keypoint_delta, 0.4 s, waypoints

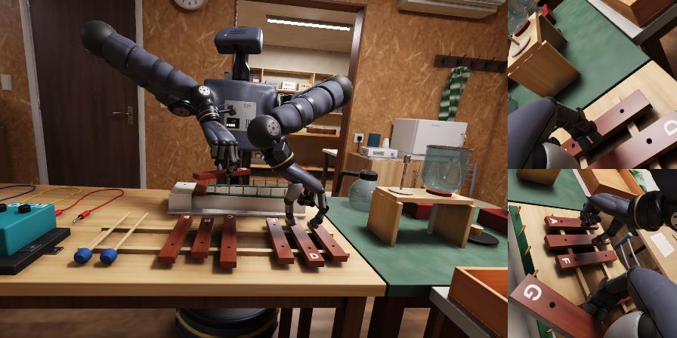R -73 152 676, -1 100 -1, 70 0 -72, 26, tips 15 27 124, 23 68 125, 7 68 125, -10 43 56, -22 42 51. L 129 226 527, 0 100 0, -100 0 -10, 36, tips 15 -21 125, 23 -73 126, 6 -73 125, -10 -40 66, -21 -39 60. Camera 287, 1 21 98, 100 -7 0

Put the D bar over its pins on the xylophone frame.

R534500544504500475500500529t501515496i499492498m500492497r500500500l500500500 L502500501493500499502501499t500500500i500501500m500501500r500500499l500500500
